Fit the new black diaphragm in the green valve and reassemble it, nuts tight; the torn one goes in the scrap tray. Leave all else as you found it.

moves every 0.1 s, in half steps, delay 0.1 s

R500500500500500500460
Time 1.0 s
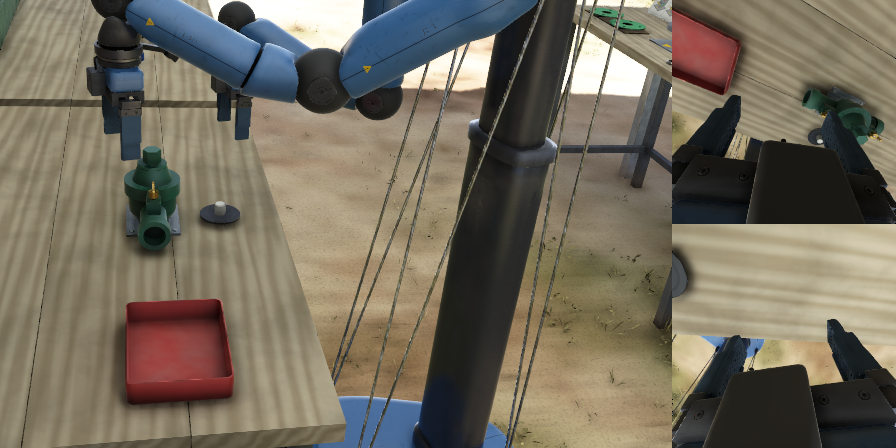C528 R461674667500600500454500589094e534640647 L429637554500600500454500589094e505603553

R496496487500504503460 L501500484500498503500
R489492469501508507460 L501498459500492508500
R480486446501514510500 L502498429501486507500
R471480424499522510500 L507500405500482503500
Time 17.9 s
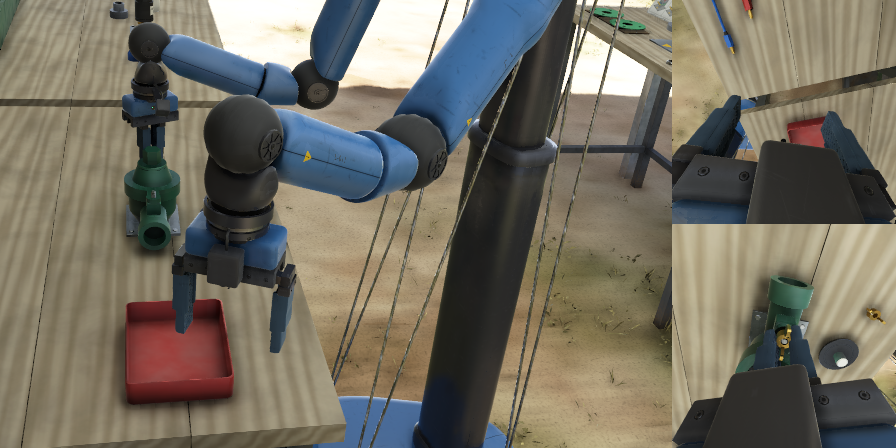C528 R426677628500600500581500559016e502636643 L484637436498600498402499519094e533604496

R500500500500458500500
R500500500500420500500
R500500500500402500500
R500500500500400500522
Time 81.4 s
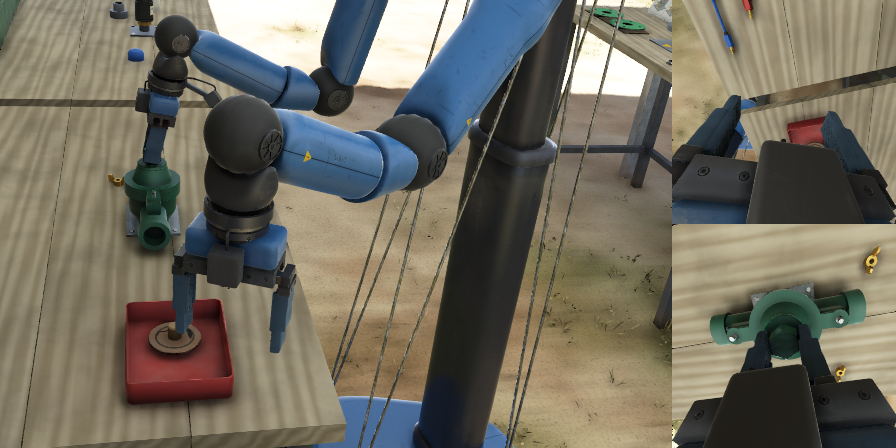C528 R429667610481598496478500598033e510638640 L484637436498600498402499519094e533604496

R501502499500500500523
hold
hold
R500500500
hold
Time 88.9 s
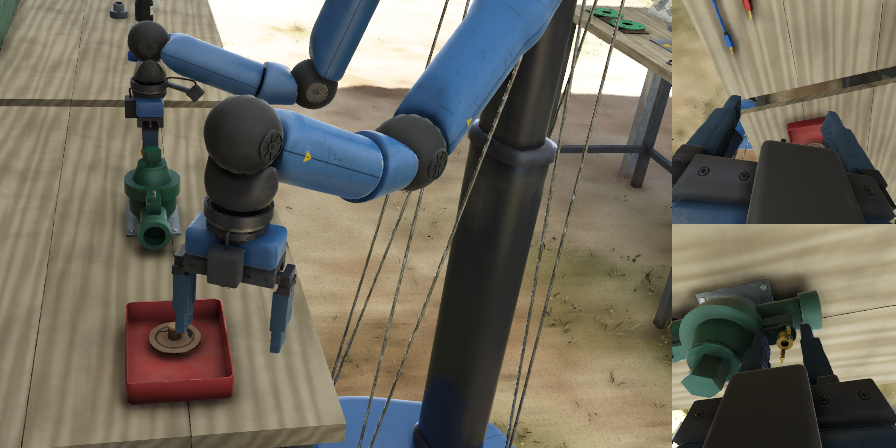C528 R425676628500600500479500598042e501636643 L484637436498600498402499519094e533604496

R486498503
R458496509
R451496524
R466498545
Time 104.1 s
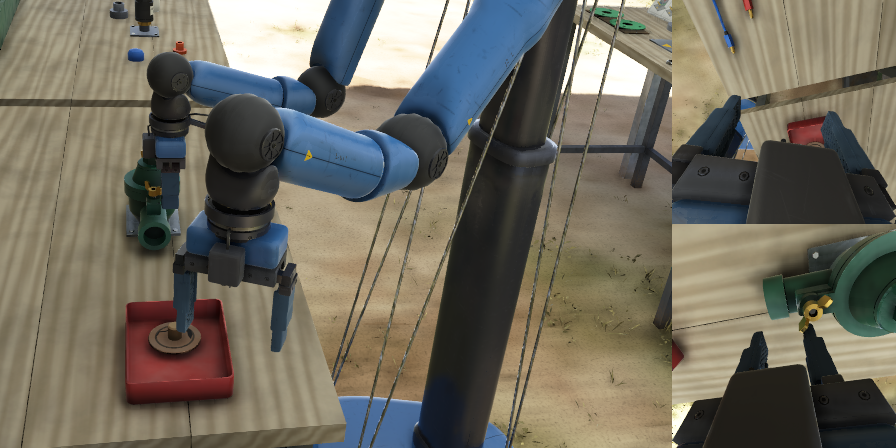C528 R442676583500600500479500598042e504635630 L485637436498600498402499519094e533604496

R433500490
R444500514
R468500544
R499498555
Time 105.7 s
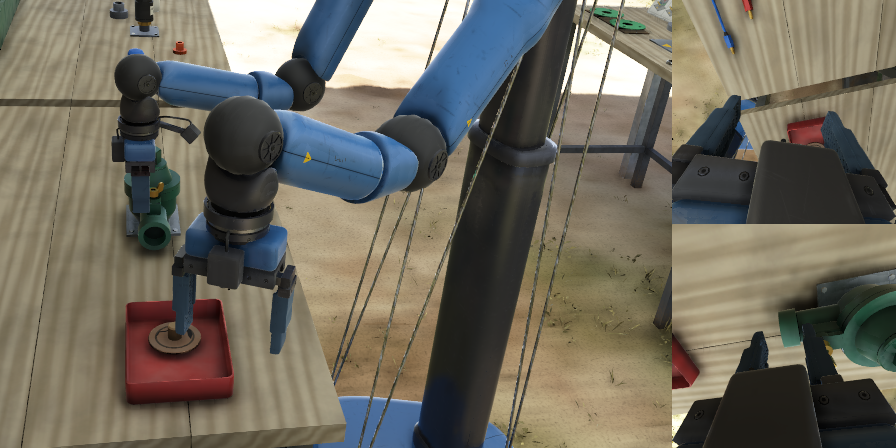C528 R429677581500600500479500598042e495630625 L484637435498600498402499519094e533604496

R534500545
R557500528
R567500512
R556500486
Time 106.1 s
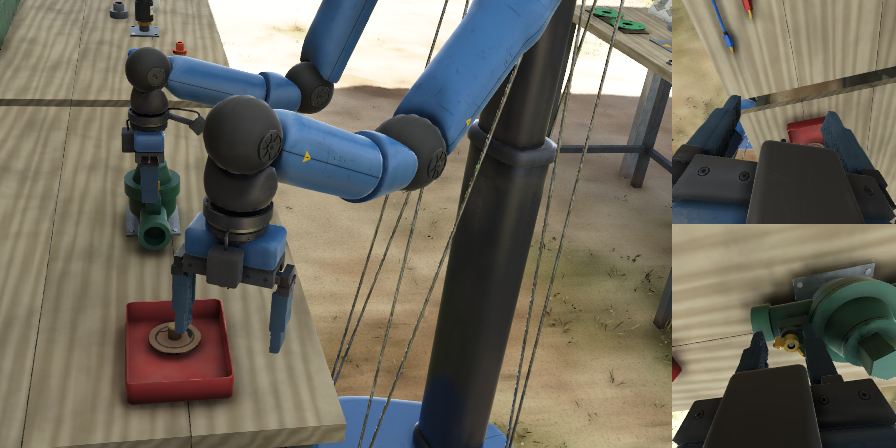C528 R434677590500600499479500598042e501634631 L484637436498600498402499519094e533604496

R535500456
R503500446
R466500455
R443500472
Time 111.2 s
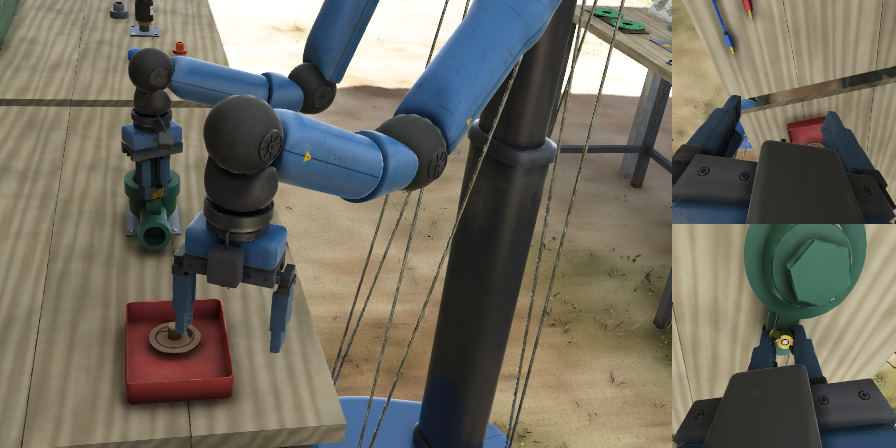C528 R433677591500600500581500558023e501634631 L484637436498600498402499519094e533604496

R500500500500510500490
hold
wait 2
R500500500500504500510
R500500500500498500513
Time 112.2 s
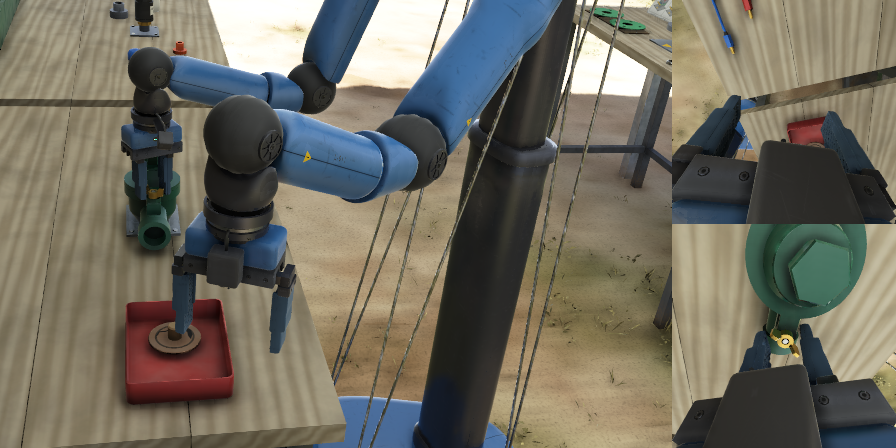C528 R433676591500600500581500559036e501634631 L484637436498600498402499519094e533604496

R525466460500486500540
R545480429500476500540
R552488413500472500530
R553488409500472500500
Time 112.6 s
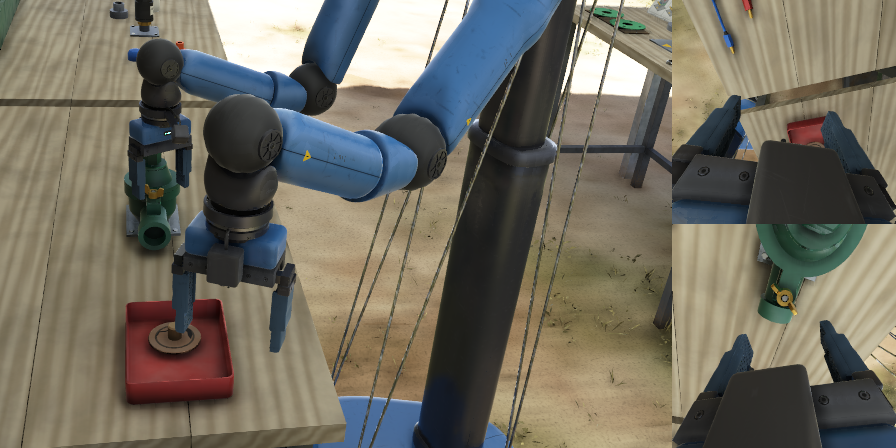C528 R440670580500600500572500569086e501634628 L484637436498600498402499519094e533604496

R553488412500470500500
R550490418499470499500
R541494433499478499500
R528494452500486500500
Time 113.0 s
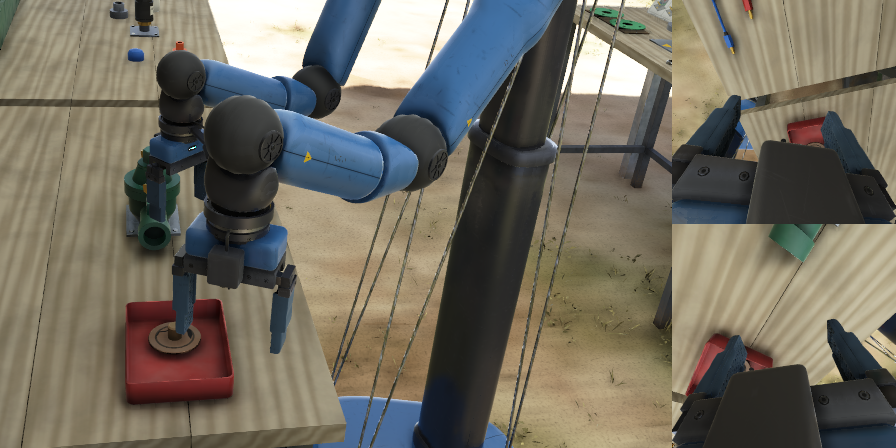C528 R451668561500600500556500583094e503632620 L484637436498600498402499519094e533604496

R515496476500492500500
hold
hold
hold
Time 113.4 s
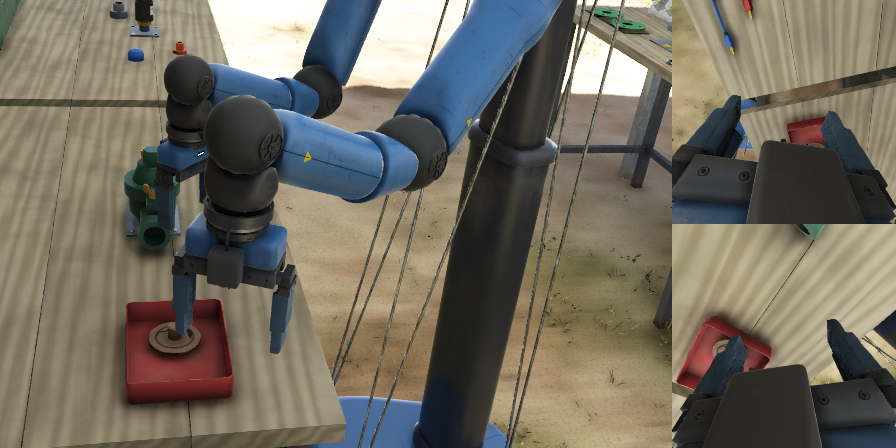C528 R454667557500600501552500586094e503631616 L484637436498600498402499519094e533604496

hold
hold
hold
hold
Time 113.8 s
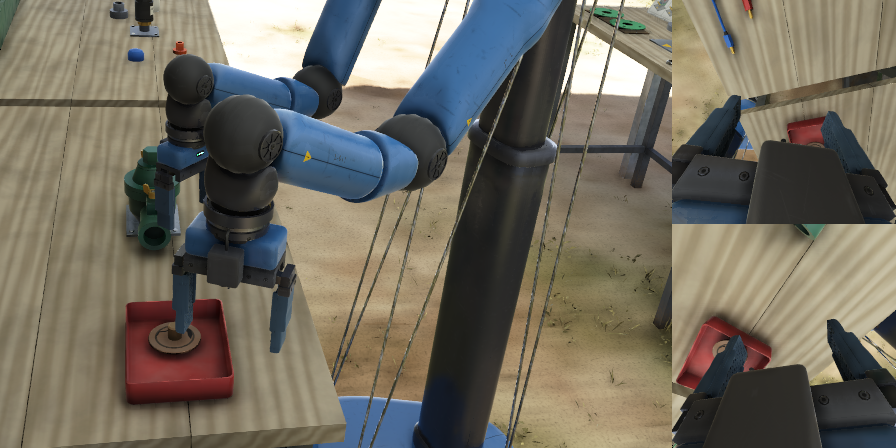C528 R454667557500600500552500586094e503631616 L484637436498600498402499519094e533604496

hold
hold
hold
hold
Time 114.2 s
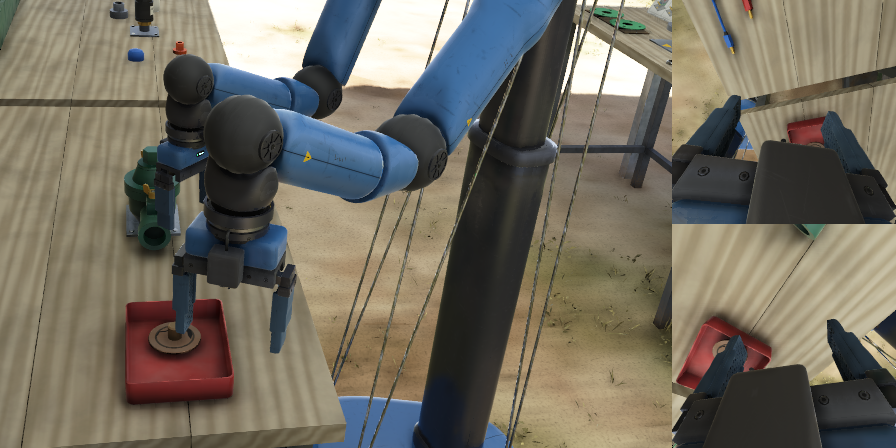C528 R454667557500600500552500586094e503631616 L484637436498600498402499519094e533604496

done
